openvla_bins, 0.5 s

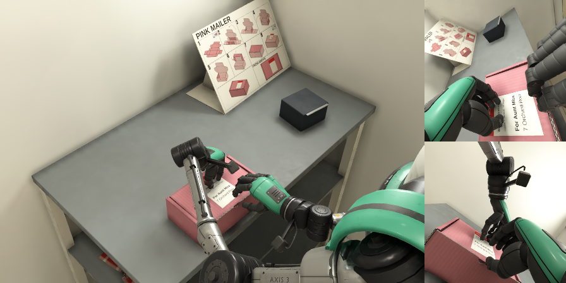R 76 146 1125, -49 23 84, -53 -84 -8, 21, tips 15 28 124, 21 64 126, 3 65 125, -12 65 121, -27 67 109. L 5 106 1198, 1 74 68, -40 62 -67, 18, tips 13 -31 124, 21 -64 125, 4 -64 125, -12 -65 122, -27 -68 110. Base. Camera 983, 0 -74 -67

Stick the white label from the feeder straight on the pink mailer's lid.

91 104 154 128 129 129 15 129 138 126 127 120 126 129 123 127 128 125 128 128 125 128 128 128 128 128 128 128 72 130 129 128 128 128 128 128 127 128 128 128 128 128 128 128 128 128 128
